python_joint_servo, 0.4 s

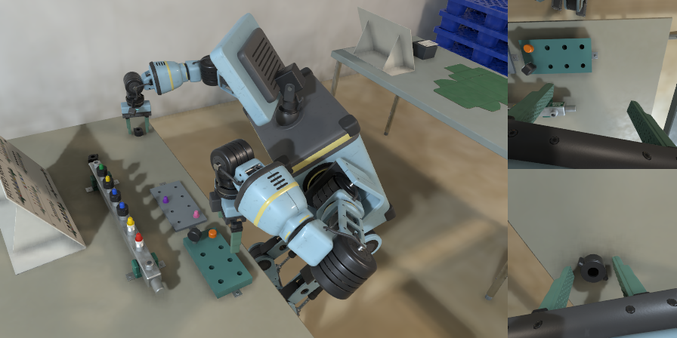R joints 130 68 -107 72 -84 82 -88, 533 -563 23, -1 1 -100, 100 1 -1, 58. L joints 158 63 -93 121 120 -106 62, 382 290 257, 0 1 -100, 0 100 1, 110. Torso joints 330. Base. Camera 593 988 994, -28 -75 -60, -95 29 8
right.servo_j([2.272, 1.183, -1.874, 1.250, -1.460, 1.430, -1.528])
right.gripper.move(0.058)
left.servo_j([2.758, 1.096, -1.616, 2.111, 2.090, -1.857, 1.083])
left.gripper.move(0.110)
torso.move(0.330)
base.move(0.000, 0.000, 0.000)

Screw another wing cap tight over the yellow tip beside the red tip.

right.servo_j([2.261, 1.183, -1.874, 1.249, -1.460, 1.417, -1.528])
